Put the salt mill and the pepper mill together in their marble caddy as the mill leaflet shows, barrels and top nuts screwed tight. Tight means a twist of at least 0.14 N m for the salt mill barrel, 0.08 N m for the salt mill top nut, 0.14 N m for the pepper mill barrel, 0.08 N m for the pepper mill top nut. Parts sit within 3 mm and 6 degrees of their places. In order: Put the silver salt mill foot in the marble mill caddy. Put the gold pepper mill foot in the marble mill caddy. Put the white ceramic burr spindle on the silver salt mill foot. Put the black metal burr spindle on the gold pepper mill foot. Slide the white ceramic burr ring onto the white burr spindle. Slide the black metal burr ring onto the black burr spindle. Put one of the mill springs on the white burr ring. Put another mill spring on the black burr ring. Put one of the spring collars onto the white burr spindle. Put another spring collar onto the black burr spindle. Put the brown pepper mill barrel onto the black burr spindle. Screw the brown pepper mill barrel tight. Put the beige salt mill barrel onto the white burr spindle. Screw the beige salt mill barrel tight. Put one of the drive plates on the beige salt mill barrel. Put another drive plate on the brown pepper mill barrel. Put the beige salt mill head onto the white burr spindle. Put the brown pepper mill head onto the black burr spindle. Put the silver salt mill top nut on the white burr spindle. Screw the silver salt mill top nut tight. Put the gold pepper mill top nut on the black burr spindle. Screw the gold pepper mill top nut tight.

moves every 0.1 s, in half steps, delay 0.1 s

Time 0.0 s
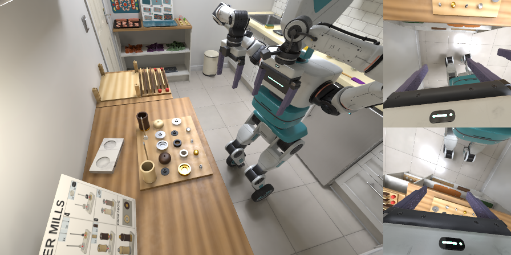C546 R547616447500600500544500410128e541561521 L577607389500600500456500590128e637553346

hold
R500494500 L500494500
R500482500e500482500 L500482500e500482500
R500466500e500464500 L500464500e500464500
R500452500e500456500 L501452502e500456500
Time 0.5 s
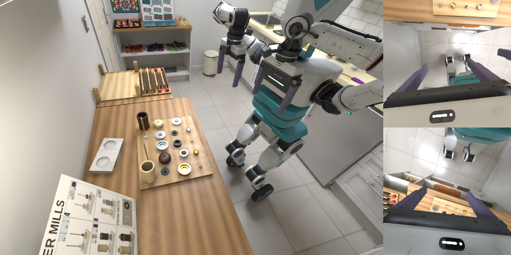C546 R547612447500600500544500410128e541557521 L577602389500600500456500590128e637550347

R500450500e502456499 L500450500e499456503
R500454500e502458499 L500454500e501458502
R500460500e500460500 L500460500e500460500
R500464500e498462501 L500464500e499462498
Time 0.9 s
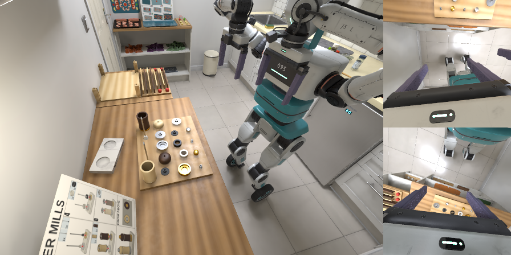C546 R547603447500600500544500410128e541550521 L577593389500600500456500590128e637542347

R500474500e496464502 L500476500e500464496
L500490500
hold
hold
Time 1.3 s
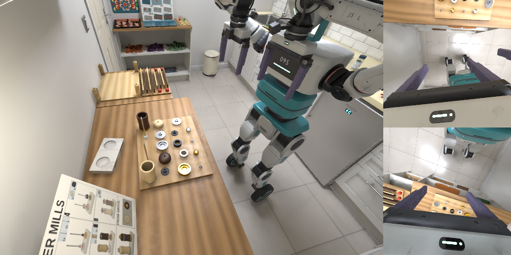C546 R547598447500600500544500410128e540543521 L577589389500600500456500590128e637535346

hold
hold
R493510504501516497500
R484522509502534495500
R475536516502556492500
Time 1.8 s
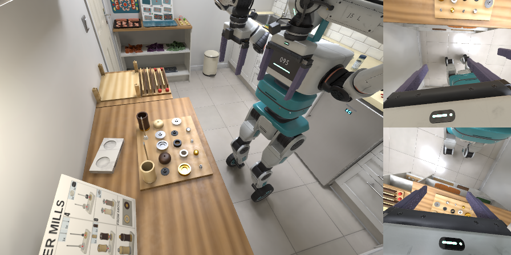C546 R547599447501600500540500408128e540544521 L577589389500600500456500590128e637536346

R468546520502576487460e496516527
R461554521500590487460e498520538
R459558520497596486460e496526548
R457560521494598485500e497532554
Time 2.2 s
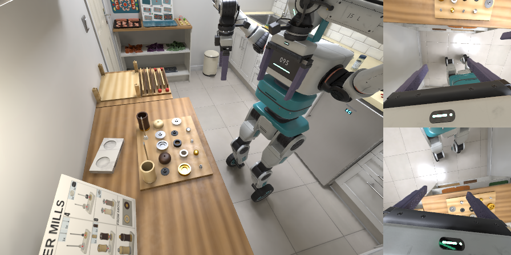C546 R540609451509600498487500401128e539548527 L577589389500600500456500590128e637536346

R454560520492598486500e503534560
R453560519490598490465e509536563
R452558517488598491500e515536565 L500500500
R449558519485598494500e518540566
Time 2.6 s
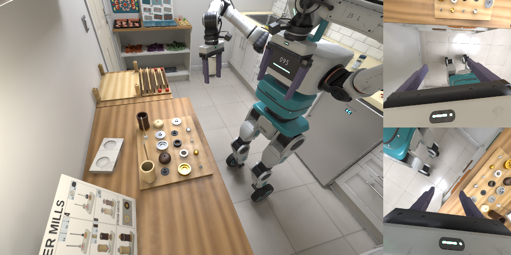C546 R530622456514598484423500436078e540555539 L577589389500600500456500590128e637536346

R447558520485600497500e516554567
R445558521484600500500e516562562
R443558522483598502500e517558552
R446554523484594504500e514552538
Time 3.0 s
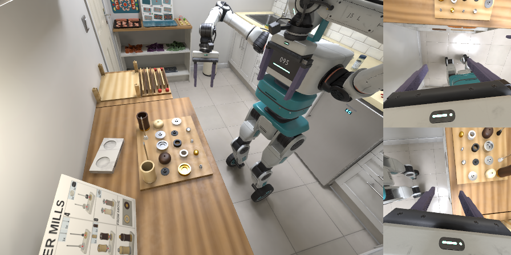C546 R517637461494594466401500515078e544569556 L577589390500600500456500590128e637536346

R451548522487586505500e507538521
R461536517489566506500
R473524513494544506500
R486512508497522504500
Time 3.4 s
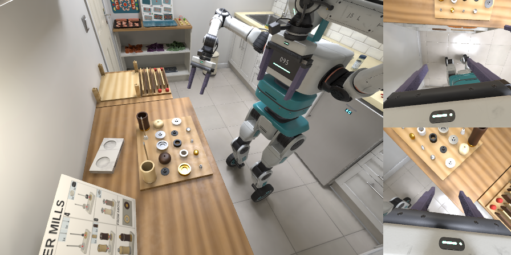C546 R508646464474591467422501563078e545574559 L577589389500600500456500590128e637536346

hold
hold
hold
B503500503
B513500512
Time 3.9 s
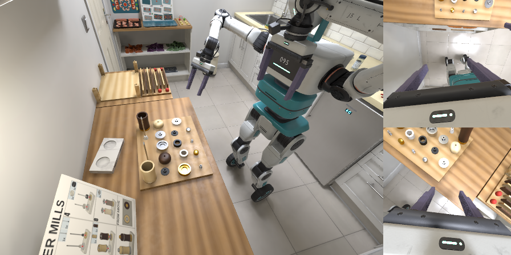C546 R506647465469590468429500570078e545575559 L577589389500600500456500590128e637536346

B527501526
R495502496 B540501539
R496504493 B550502548
L500502496 B557503554
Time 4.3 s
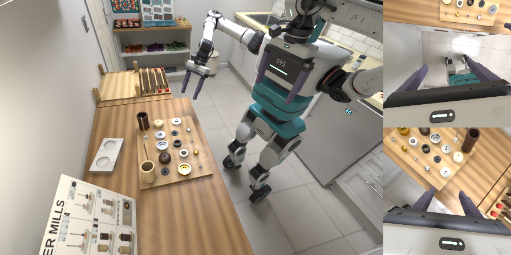C546 R497647451471590466424500565078e529575547 L573589381500600500449500586128e636536342

R499500498 L501500497 B561503558
B560503558
B556503555
B549503548
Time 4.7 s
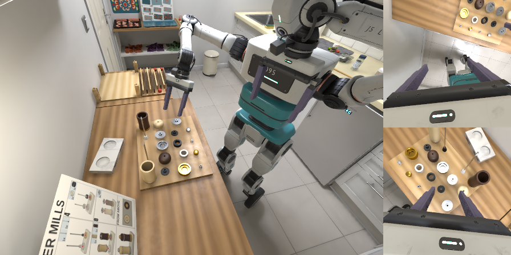C546 R478647413478590462414500551078e493575513 L565589356500600500435500576128e634536329

B539502538
B527501526
B513500512
R501498506 L501498506
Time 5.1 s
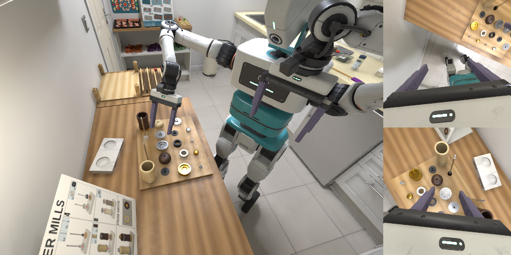C546 R469648385483590460408500540078e472575486 L563589339500600500427500568128e634536321

hold
hold
hold
hold
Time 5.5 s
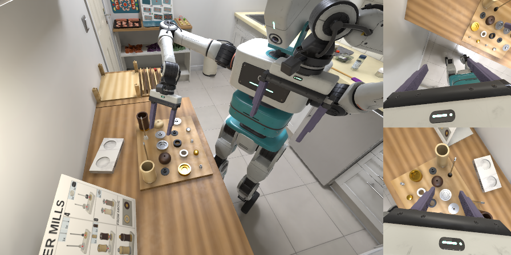C546 R469647385483590459408500540078e472575486 L563589340500600500427500568128e634536320

hold
R500514500
R500532500e495520496
R500552500
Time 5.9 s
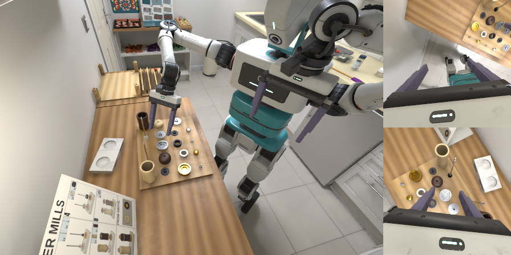C546 R469649385483590460408500540078e471577485 L563589339500600500426500568128e634536320

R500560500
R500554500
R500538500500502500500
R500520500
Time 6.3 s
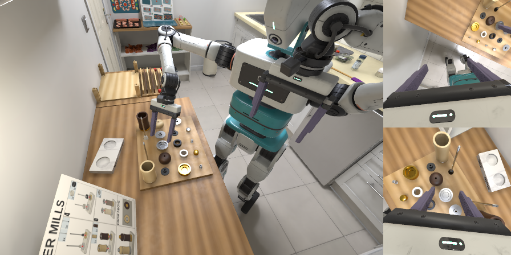C546 R469660384483590460408500540078e470580483 L563589339500600500426500568128e634536320

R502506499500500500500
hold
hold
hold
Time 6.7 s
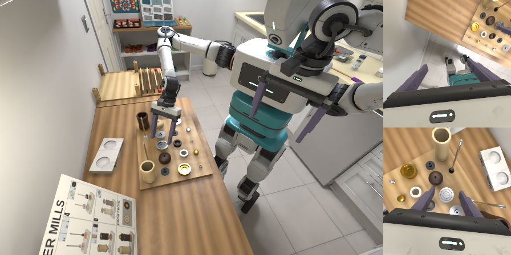C546 R469663384482590460408500540078e470581483 L563589339500600500426500568128e634536320

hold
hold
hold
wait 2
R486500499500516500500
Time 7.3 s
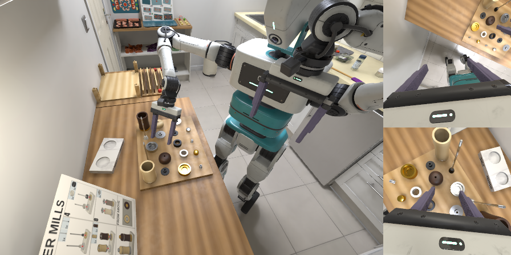C546 R469663384482590460408500540078e470581483 L563589339500600500426500568128e634536320

R470500496500536500500
R455500493500558500500
R446500493500570500500e488486436
R453500494500562500500
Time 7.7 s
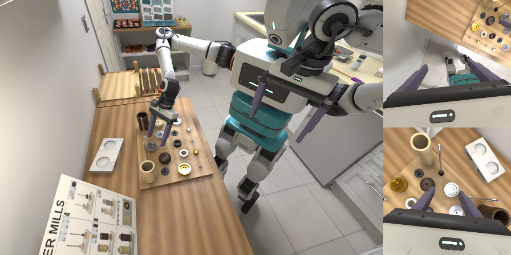C546 R462663383471590468426500567078e468580477 L563589339500600500426500568128e634536320

R467500498501546502500
R484500500501526502500
R496500500498508501500
hold
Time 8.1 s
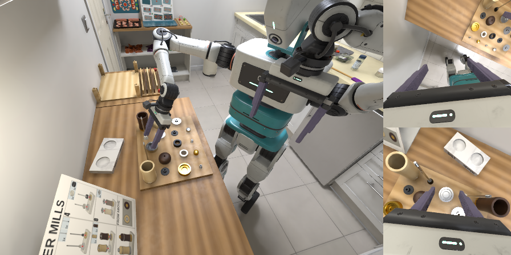C546 R456663383462590478449500586078e467578468 L563589339500600500426500568128e634536320

R500500500
hold
hold
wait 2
R500510500
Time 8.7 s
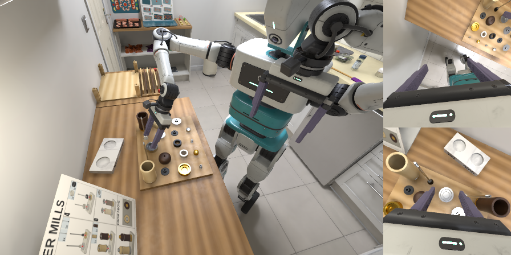C546 R456663383462590477448500586078e467578468 L563589339500600500426500568128e634536320

R500524500
R501538502
R500544500
R502540499
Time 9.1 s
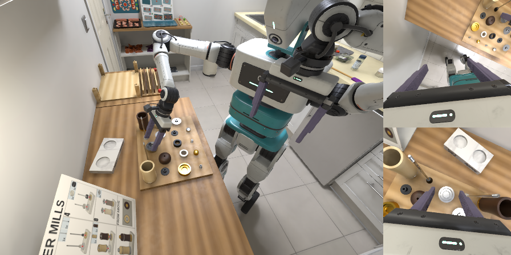C546 R456669383462590477448500586078e466580467 L563589339500600500426500568128e634536320

R502528499e499506489
R500514500
hold
hold
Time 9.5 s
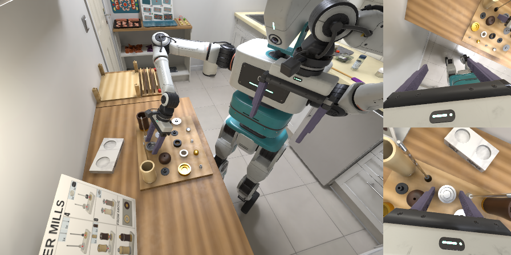C546 R456674383462590477448500586078e466582465 L563589339500600500426500568128e634536320

R500500500500500500467
hold
hold
hold
hold
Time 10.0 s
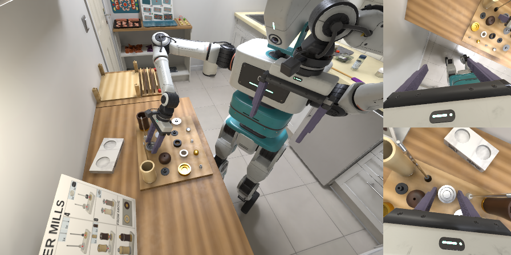C546 R456674383462590477448500586056e466582465 L563589339500600500426500568128e634536320

hold
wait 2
R495488498
R485474494
R464464483500502500500
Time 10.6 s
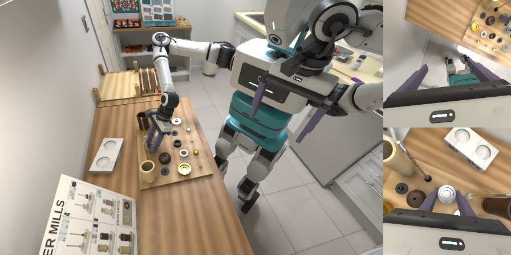C546 R456673383462590477448500585056e466582465 L563589339500600500426500568128e634536320

R444460476
R431454469500504500500
R425452466e502478474
R420452466501504502500
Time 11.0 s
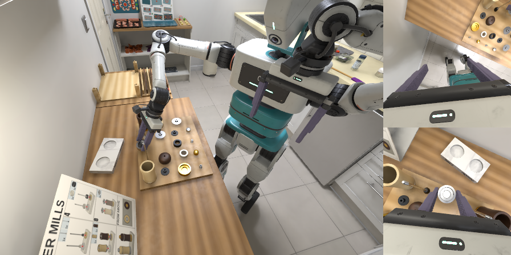C546 R443663377462590478450500587056e466578462 L563589339500600500426500568128e634536320

R419456464499504503500
R415474462498504501500
R413494461498504501500
R417518461499504503500
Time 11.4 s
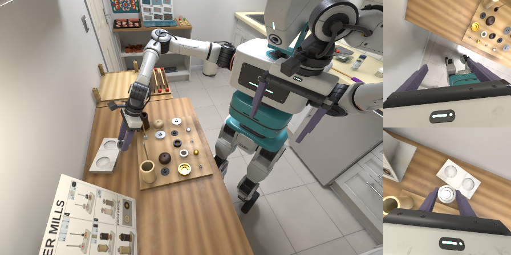C546 R427656370462590479452500588056e466577456 L563589339500600500426500568128e634536320

R423538462501504502500
R429548466
R439550472499504503500
R462544480
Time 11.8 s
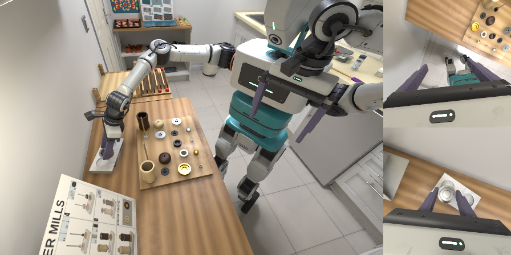C546 R410662362462590481455500589056e467584441 L563589339500600500426500568128e634536320

R484534491
R495520498
hold
hold
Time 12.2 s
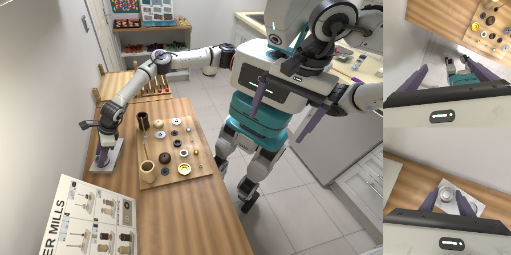C546 R404670360460590481456500590056e469590434 L563589339500600500426500568128e634536320

hold
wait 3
R501498502
hold
hold
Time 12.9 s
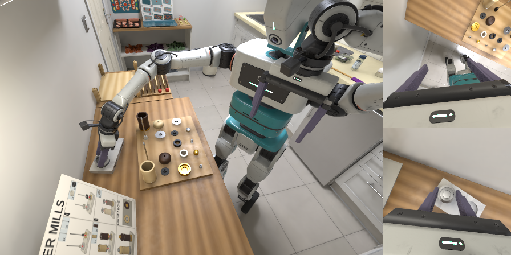C546 R404670360460590481456500590056e469590435 L563589339500600500426500568128e634536320

hold
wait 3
R496502500495500512500
R493504499487500523500
R498506501487500526500e490488533
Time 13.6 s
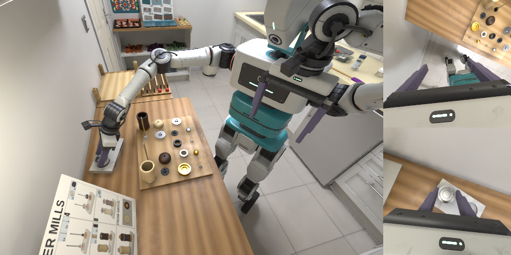C546 R403670360453585477456499590056e468589439 L563589339500600500426500568128e634536320

R503506501488500520500
R504504500494498510500
R505502502
R505500502500500500500
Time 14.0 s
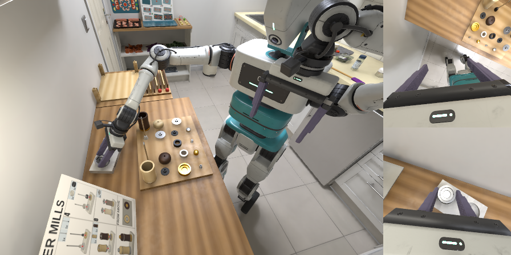C546 R404671360445579473455500589056e467588442 L563589339500600500426500568128e634536320

R504500503
R501502502503500496500
R498504501506500490500
R497508499509502484500
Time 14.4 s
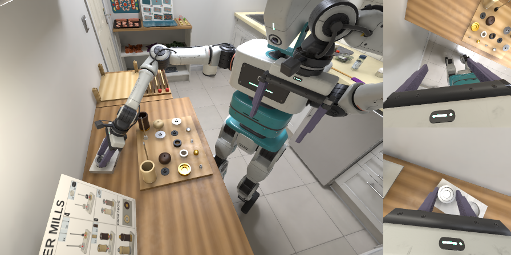C546 R404672360448581474456500590056e467588441 L563589339500600500426500568128e634536320

R496510497510500481500
R496510497508500482500
R499506498508500485500
R500506500
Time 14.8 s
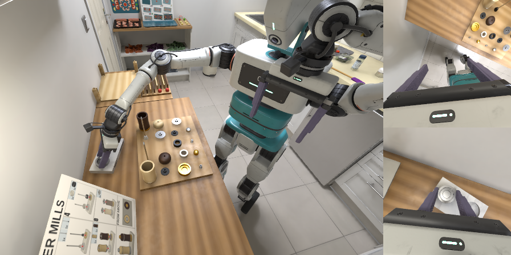C546 R404674360460589480456500590056e469591434 L563589339500600500426500568128e634536321

R500504500
hold
R500504500
hold
hold
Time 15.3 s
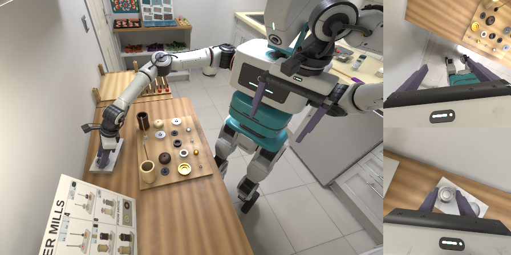C546 R404674360460590480456500590056e469591434 L563589339500600500426500568128e634536321

R500504500502500499518
hold
hold
R500504500500500500500
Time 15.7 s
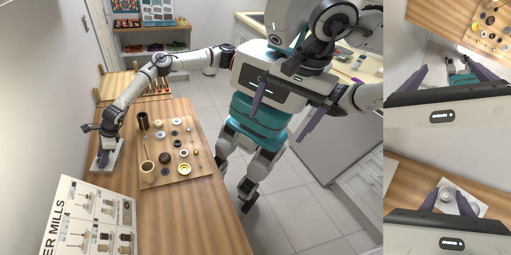C546 R404674360460590481456500590056e469591433 L563589339500600500426500568128e634536320

hold
hold
R503492501
R506476503
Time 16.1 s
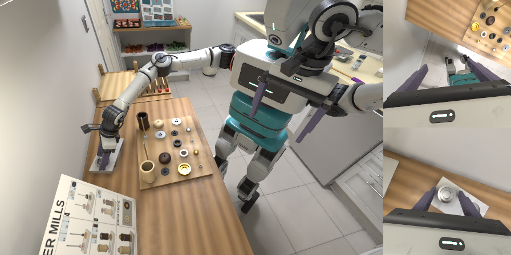C546 R404674360461590481456500590074e469591434 L563589339500600500426500568128e634536320

R515452508500498500500
R528430510e492444536
R544418510500496500504
R559418509499494498500
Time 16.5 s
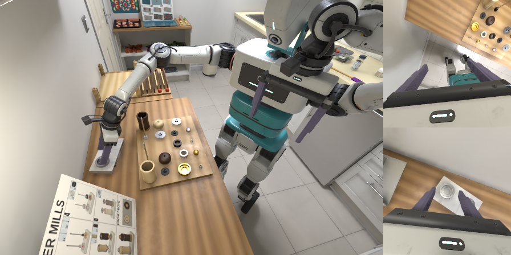C546 R409662361460590480455500589074e468584439 L563589339500600500427500568128e634536320

R575430507501494497500
R587442505502494499500
R597458502502492499500
R603474501502490499500
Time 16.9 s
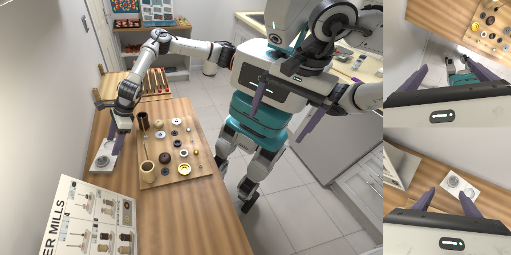C546 R426648363461590478450500587078e467573449 L563589339500600500426500568128e634536320

R608488498502490499500
R609500495501490497500
R609504495499490498500e506482494
R609506495501490497500
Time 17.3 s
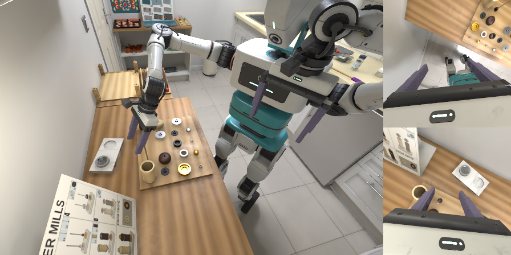C546 R452646362463590475443500582078e469568452 L563589339500600500426500568128e634536320

R607504496502490499500
R609504495502490499500
R609504495499490498500
R608504493499490498500e514484458
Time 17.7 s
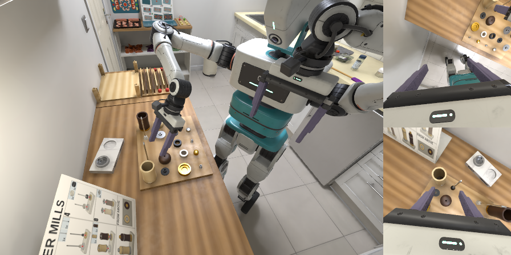C546 R476647361465590472437500578078e470565446 L563589339500600500426500568128e634536320

R605510493502490499500e517484447
R603520489502488499500e518494438
R583540480501488497500e516512437
R546562468499490498500e511530441
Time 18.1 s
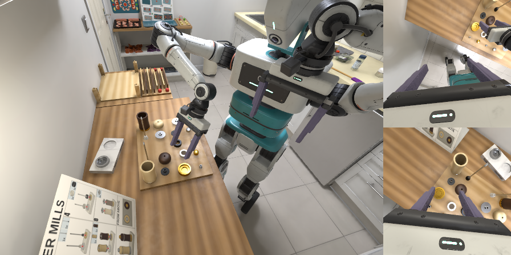C546 R497651358468590470431500572078e474564433 L563589339500600500426500568128e634536320

R513568466500492500500e506538456
R495552473500494500500e499532478
R491530484e498518492
hold
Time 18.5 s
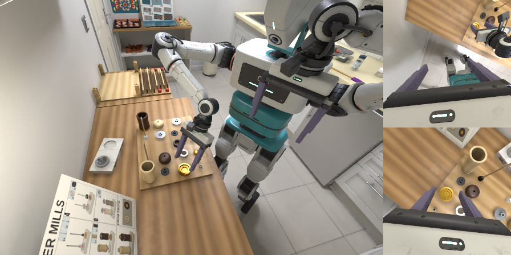C546 R498663352469590469428500569078e475571426 L563589339500600500426500568128e634536320

hold
hold
hold
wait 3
R498512501
